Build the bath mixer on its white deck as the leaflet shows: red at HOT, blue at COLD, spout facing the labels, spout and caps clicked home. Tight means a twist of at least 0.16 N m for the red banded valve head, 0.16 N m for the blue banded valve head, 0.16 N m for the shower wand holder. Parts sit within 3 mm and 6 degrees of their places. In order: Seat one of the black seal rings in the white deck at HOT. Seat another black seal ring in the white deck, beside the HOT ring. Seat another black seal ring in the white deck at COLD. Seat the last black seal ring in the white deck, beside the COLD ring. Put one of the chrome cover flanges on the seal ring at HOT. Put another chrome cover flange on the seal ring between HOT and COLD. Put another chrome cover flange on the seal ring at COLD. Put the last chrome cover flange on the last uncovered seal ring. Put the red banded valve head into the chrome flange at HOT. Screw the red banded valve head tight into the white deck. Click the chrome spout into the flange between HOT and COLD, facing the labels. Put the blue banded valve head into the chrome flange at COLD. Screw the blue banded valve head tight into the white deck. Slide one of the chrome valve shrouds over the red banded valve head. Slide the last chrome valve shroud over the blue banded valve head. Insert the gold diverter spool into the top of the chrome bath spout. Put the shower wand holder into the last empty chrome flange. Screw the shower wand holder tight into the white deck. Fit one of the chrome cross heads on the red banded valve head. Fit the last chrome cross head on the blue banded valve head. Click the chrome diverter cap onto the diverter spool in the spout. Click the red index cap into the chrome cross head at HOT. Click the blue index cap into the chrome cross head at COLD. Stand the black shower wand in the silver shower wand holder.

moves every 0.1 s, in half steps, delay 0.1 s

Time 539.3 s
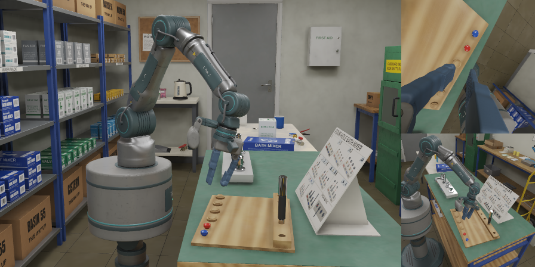C510 R507600574472596500404472493028e477479627

R491564459
R494542474
R497520488
hold
hold
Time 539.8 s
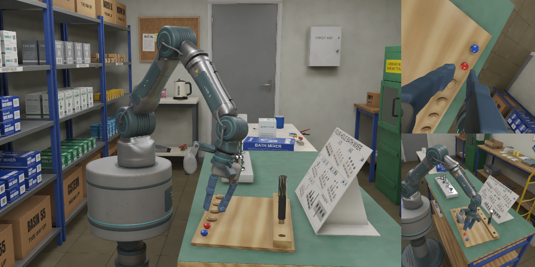C510 R506612566472596499404472494028e480485620

hold
hold
hold
R500496506
hold
hold
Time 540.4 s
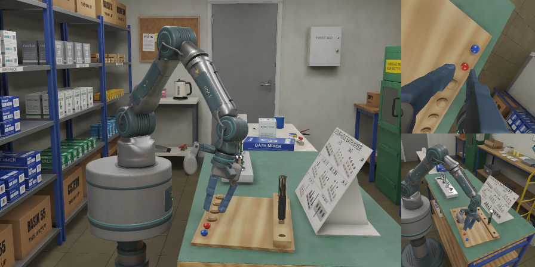C510 R506612566473596498404472494028e480485620

hold
R486516499
R474534498
R472548498
R478548499
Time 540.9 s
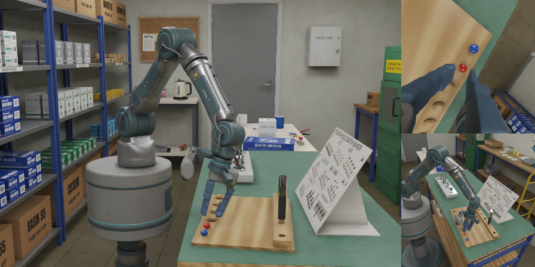C510 R503619566473596498404472494028e480487617

R488540501
R496526502
R500514504
R502504502
R502498502500500500500
